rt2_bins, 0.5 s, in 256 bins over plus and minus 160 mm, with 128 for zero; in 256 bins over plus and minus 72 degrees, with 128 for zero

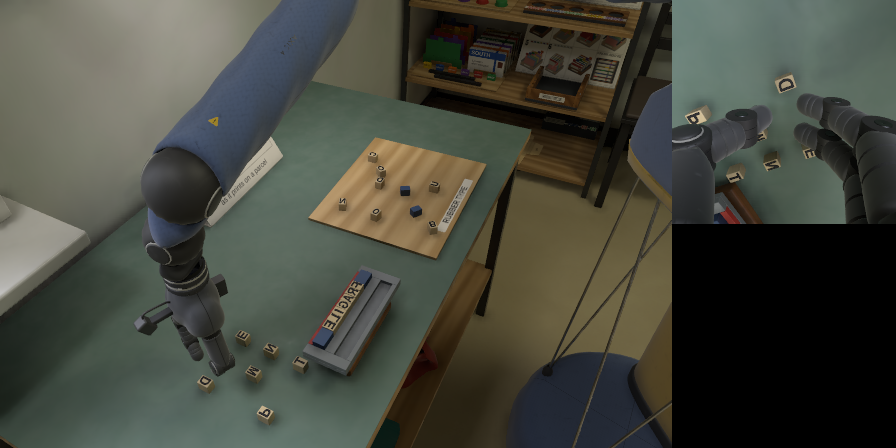R 941 58 76, 2 -2 -100, 48 -88 3, 21, tips 0 -23 177, 15 21 178, -15 21 178. Camera 782 596 797, -7 -75 -66, -99 14 -4

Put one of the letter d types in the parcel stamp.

0 133 131 117 128 128 128 221 128 128 128 128 128 128 128 128 128
